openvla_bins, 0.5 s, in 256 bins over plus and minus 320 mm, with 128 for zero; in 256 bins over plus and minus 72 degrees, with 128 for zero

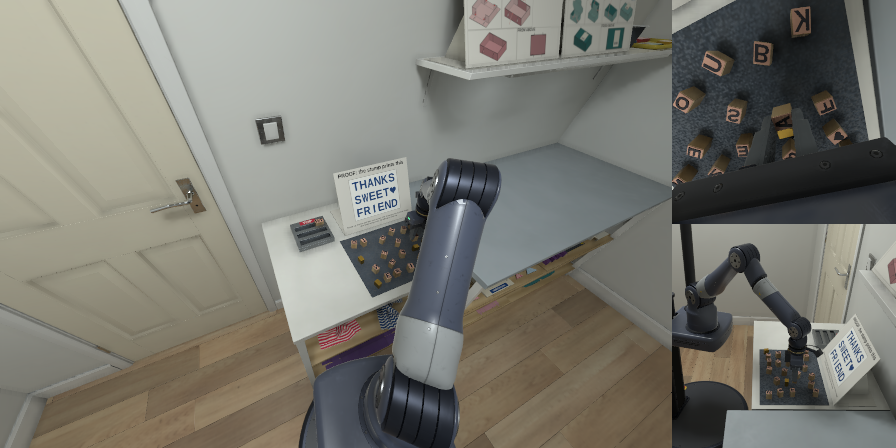R 310 44 873, 0 70 71, 95 -22 22, 21. Base. Camera 702, 0 -71 -70

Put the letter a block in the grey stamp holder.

82 117 122 129 151 152 0 128 128 128
